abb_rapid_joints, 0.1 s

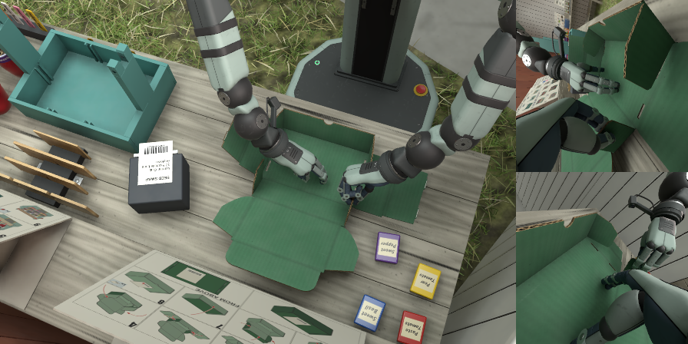R joints 104 11 30 80 -8 -23 -84, 521 -18 12, 1 4 -100, 11 99 4, 81, tips 12 -12 103, 20 90 104, 7 90 105, -8 34 56. L joints 117 14 8 95 -30 -1 -105, 565 110 57, 50 -2 -86, -2 100 -3, 0, tips 12 -34 104, 20 -45 105, 6 -45 105, -8 -35 48. Torso joints 677. Base. Camera 920 149 1111, -30 -22 -93, -36 93 -10
T_ROB_R: MoveAbsJ [103.5,11.4,30.4,80.3,-7.8,-22.7,-84.3], vmax, fine, tool0;
T_ROB_R: g_MoveTo 80.6;
T_ROB_R: Set_thumb [12.1,-11.6,102.8];
T_ROB_R: Set_index [19.9,89.5,103.8];
T_ROB_R: Set_middle [6.5,90.0,105.2];
T_ROB_R: Set_ring [-8.4,33.8,56.0];
T_ROB_L: MoveAbsJ [116.5,14.2,8.0,94.8,-29.8,-0.7,-104.5], vmax, fine, tool0;
T_ROB_L: g_MoveTo 0.0;
T_ROB_L: Set_thumb [11.9,-33.8,104.2];
T_ROB_L: Set_index [19.5,-44.7,104.8];
T_ROB_L: Set_middle [6.0,-45.2,105.3];
T_ROB_L: Set_ring [-8.4,-35.2,48.3];
Set_torso [677.1];
Set_base [0.0,0.0,0.0];

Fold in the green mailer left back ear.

T_ROB_R: MoveAbsJ [101.9,11.2,30.2,78.9,-7.9,-23.0,-84.7], vmax, fine, tool0;
T_ROB_R: g_MoveTo 73.8;
T_ROB_R: Set_thumb [9.8,1.6,105.9];
T_ROB_R: Set_index [19.8,89.6,103.8];
T_ROB_R: Set_middle [4.0,83.0,107.2];
T_ROB_R: Set_ring [-8.4,33.8,56.3];
T_ROB_L: MoveAbsJ [116.4,14.9,6.9,100.9,-32.9,8.5,-112.6], vmax, fine, tool0;
T_ROB_L: Set_thumb [14.7,-46.1,99.4];
T_ROB_L: Set_index [18.9,-40.3,103.0];
T_ROB_L: Set_middle [4.6,-39.3,101.5];
T_ROB_L: Set_ring [-8.3,-35.7,47.6];
Set_base [0.0,-0.1,0.0];
